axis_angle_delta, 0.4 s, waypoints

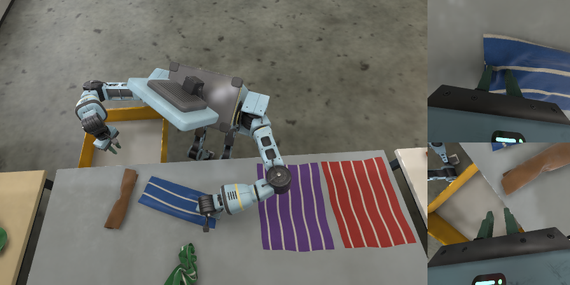R 427 -343 968, 9 11 -99, 100 -3 9, 24. L 541 188 814, 0 1 -100, 0 -100 -1, 28. Base. Camera 707 327 2000, -41 -20 -89, -34 94 -5

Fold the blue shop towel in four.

right position: 0.0 0.0 0.0
left position: 0.0 -0.3 -0.2; rotation: -0.72 0.69 0.05 0.4; gripper: 2.1
base: 0.0 0.0 0.0
